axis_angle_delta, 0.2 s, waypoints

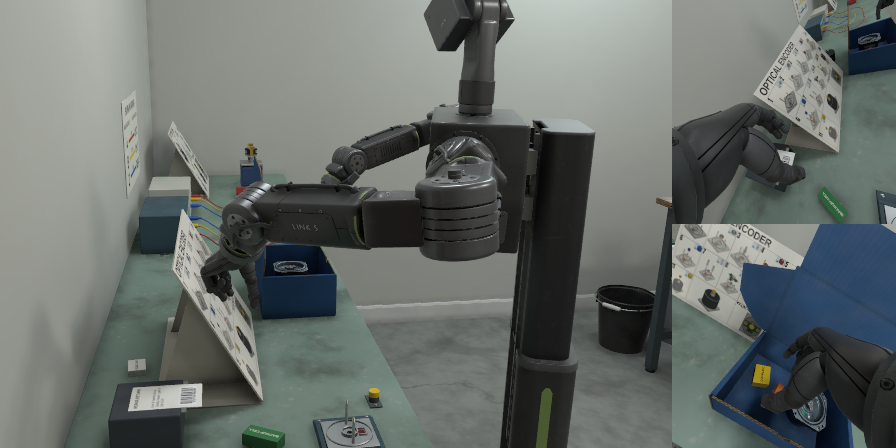R 400 -269 186, -9 26 -96, 94 34 0, 39, tips 13 4 104, 13 74 105, 5 36 62, -8 34 55, -18 33 50. L 410 318 247, -13 -22 -97, -86 51 0, 50, tips 13 -8 105, 20 -70 105, 5 -71 105, -8 -34 56, -18 -33 50. Base. Camera 106 1317 655, 14 -95 -26, -99 -16 2

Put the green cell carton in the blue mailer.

right position: 0.0 0.0 0.0; rotation: 0.03 0.99 0.13 0.1; gripper: 3.9; thumb: 0.0 0.0 0.0; index: 0.0 0.0 0.0; middle: 0.0 0.0 0.0; little: 0.0 0.0 0.0
left position: 0.0 0.0 0.0; gripper: 5.0; thumb: 0.0 0.0 0.0; index: 0.0 0.0 0.0; middle: 0.0 0.0 0.0; ring: 0.0 0.0 0.0; little: 0.0 0.0 -0.1
base: 0.6 5.2 -2.8
